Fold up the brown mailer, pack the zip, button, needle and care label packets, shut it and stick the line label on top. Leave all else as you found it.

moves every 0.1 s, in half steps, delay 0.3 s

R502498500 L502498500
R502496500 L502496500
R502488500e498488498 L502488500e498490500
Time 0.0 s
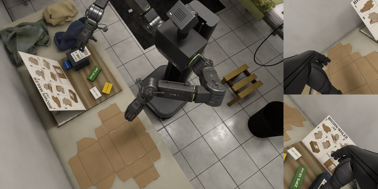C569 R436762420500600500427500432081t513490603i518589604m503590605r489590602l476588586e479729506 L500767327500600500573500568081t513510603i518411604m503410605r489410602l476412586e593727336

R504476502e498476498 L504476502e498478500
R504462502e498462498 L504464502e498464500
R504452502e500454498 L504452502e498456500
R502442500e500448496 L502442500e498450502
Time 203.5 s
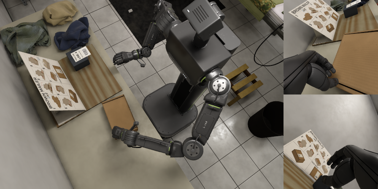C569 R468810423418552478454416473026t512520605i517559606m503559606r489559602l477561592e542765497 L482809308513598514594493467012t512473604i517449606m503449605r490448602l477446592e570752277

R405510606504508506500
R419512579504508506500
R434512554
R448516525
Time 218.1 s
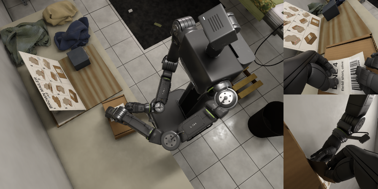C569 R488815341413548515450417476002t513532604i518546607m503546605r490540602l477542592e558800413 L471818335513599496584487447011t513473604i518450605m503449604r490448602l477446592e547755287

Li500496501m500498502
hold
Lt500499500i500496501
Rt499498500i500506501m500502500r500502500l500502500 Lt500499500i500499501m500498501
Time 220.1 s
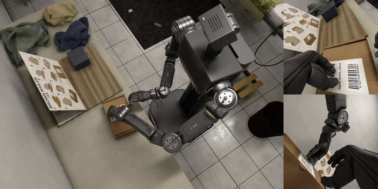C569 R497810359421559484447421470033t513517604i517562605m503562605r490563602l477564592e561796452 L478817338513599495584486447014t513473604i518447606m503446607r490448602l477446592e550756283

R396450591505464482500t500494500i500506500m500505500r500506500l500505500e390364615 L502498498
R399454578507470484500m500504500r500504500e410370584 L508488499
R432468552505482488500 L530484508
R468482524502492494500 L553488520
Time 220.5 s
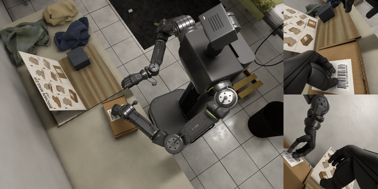C569 R485802378435567464448426457042t513512604i517567605m503567605r490567602l477569592e543775478 L480819339513599495584486447011t513473604i518449605m503450605r490448602l477446592e551757283

L555500522
L541508515
L520514507
L508514503
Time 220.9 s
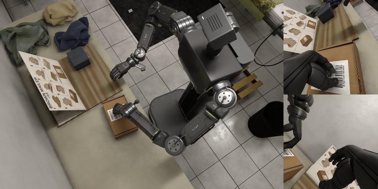C569 R473797386444572459449431449050t513508604i517571605m503571605r490571602l477573592e536763484 L485817341513599495584486447012t513473604i518449605m503449605r490448602l477446592e554757280

R502500500 L502506500
L504492498t500502500i500498500m500498500r500498500l500499500
L509478491502498502500e503486486
L511462479503498508500t500503500i500497500m500496500r500497500l500497500
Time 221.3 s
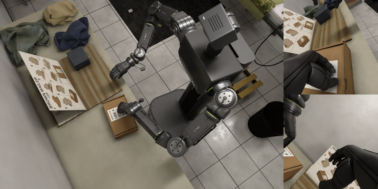C569 R473797386444572459449431449050t513508604i517571605m503571605r490571602l477573592e536764484 L489819343513599495584486447011t513473604i518449605m503449605r490448602l477446592e555758280

L523450453505494518500t500503500i500497500r500497500l500497500
L535442428506492524500t500503500m500497500
L546440407508490525500t500505500i500495500m500495500r500495500l500496500
L551440395509490523500t500503500i500497500m500497500r500497500l500497500
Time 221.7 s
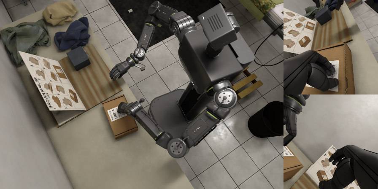C569 R474797386444572459449431449050t513508604i517571605m503571605r490571602l477573592e536764484 L490815341510599497585489448016t512475604i518446605m503446605r490446602l477444592e558756275

L554442385509490519500t500506500i500494500m500494500r500494500l500494500
L556444381509492517500t500502500i500498500m500498500r500498500l500497500
L554448383507494512500t500507500i500493500m500493500r500493500l500493500
L549456395505494508500e597442462
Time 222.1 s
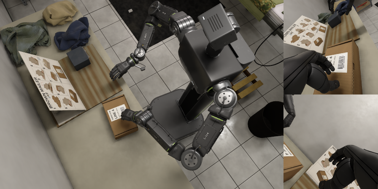C569 R474797386444572459449431449050t513508604i517571605m503571605r490571602l477573592e536764484 L497804324495600501588505453025t512479604i518442605m503442605r490441602l477440592e577751261

L531470430
L514486465
hold
L502500500500500500500
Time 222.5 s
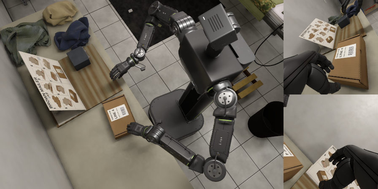C569 R474797386444572459449431449050t513508604i517571605m503571605r490571602l477573592e536764484 L505796304488599505590513457037t512485604i518435605m503435605r489435602l477433592e595741253

hold
hold
hold
hold
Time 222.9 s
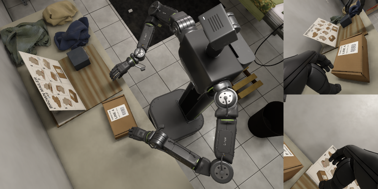C569 R474797386444572459449431449050t513508604i517571605m503571605r490571602l477573592e536764484 L506795302488599506590514458040t512486604i518434605m503434605r489434602l477433592e596741253

hold
R502500500
hold
hold
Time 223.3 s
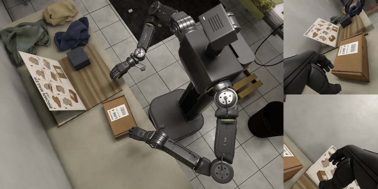C569 R474797386444572459449431449050t513508604i517571605m503571605r490571602l477573592e536764484 L506795302487599506590514458040t512486604i518434605m503434605r489434602l477433592e596741253

hold
R502498500
hold
hold
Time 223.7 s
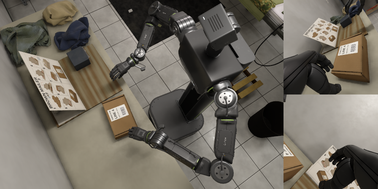C569 R474797386444572459449431449050t513508604i517571605m503571605r490571602l477573592e536764484 L506795302487599506590514458040t512486604i518434605m503434605r489434602l477433592e596741253

hold
hold
hold
hold
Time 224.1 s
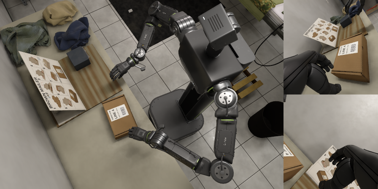C569 R474797386444572459449431449050t513508604i517571605m503571605r490571602l477573592e536764484 L506795302487599506590514458040t512486604i518434605m503434605r489434602l477433592e596741253

done
